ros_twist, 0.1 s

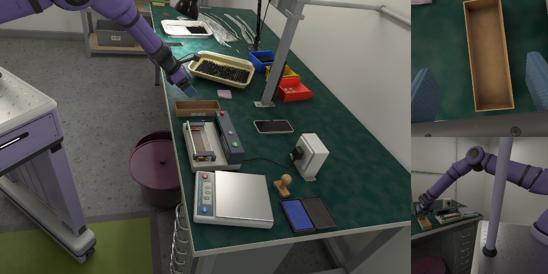R 502 740 874, 46 48 -75, 72 -69 0, 94. Camera 1014 -68 1453, -34 67 -66, 83 54 13

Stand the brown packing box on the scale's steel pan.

twist: {linear: {x: 0.051, y: 0.031, z: -0.081}, angular: {x: 0.00, y: 0.00, z: -0.04}}
gripper: {position: 0.094}
